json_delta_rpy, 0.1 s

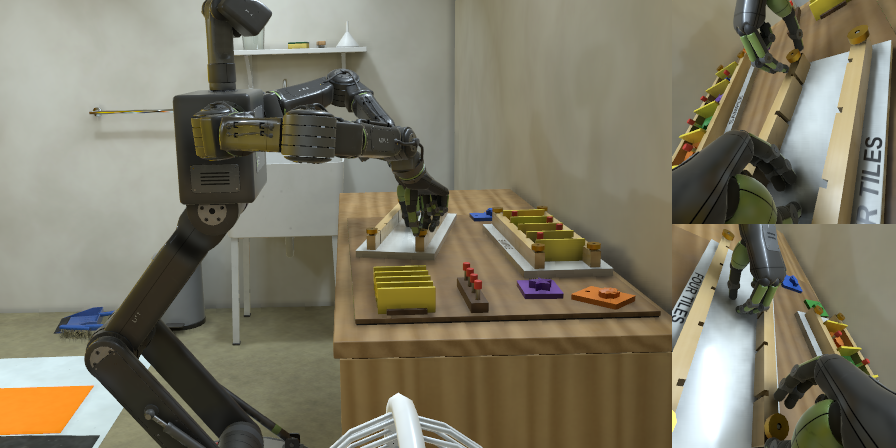R 463 -140 79, 0 1 -100, 64 77 1, 36, tips 12 20 125, 24 70 125, 6 71 125, -10 40 66, -21 39 59. L 458 72 45, 1 1 -100, -51 86 0, 17, tips 15 -30 124, 24 -62 125, 6 -62 125, -10 -40 66, -21 -39 59. Base. Camera 311 -1806 445, -2 98 -21, 100 2 -3

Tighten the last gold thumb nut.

{"right": {"position": {"x": 9.0, "y": 10.2, "z": 0.4}, "grip": 0.36, "thumb": {"thumb_x": 1.5, "thumb_y": -0.1, "thumb_z": 0.5}}, "left": {"position": {"x": -0.1, "y": 0.3, "z": 0.1}, "grip": 0.02, "thumb": {"thumb_x": -0.7, "thumb_y": -1.0, "thumb_z": 0.5}}, "base": {"forward": 0.0, "left": -0.2, "turn_left": 0.0}}
